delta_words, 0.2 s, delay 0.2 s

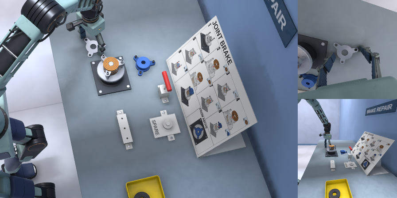R -84 1545 975, 0 100 0, -70 0 71, 95. Base. Camera 2384, 8 90 43, 100 -9 0

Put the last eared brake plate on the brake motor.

R right 0 close 27
